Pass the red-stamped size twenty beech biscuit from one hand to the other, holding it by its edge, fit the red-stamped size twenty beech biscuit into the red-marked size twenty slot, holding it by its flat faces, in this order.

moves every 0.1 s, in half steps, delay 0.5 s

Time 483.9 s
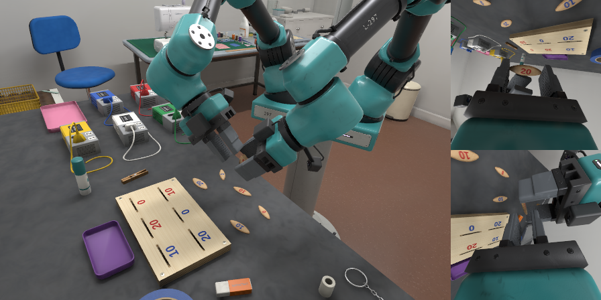C532 R505581372562570463568429480022 L511587373432571520484512402055

R517516497498502501500
R511514498
R506506499
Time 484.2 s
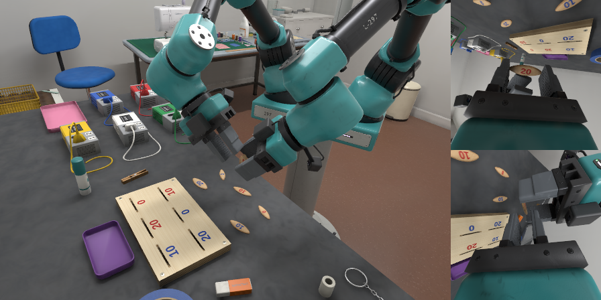C532 R505581372561569462568429480022 L511587373432571520484512402055

R503502501
hold
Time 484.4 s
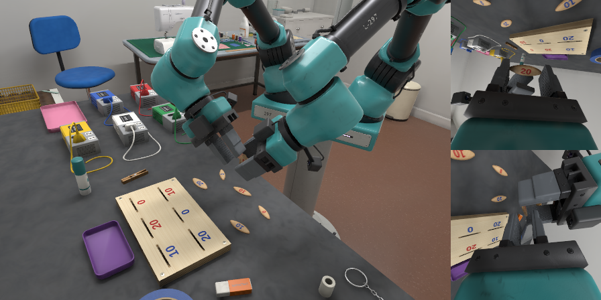C532 R507583371560569459568429479022 L511587373432571520484512402055

hold
R500500500500500500478
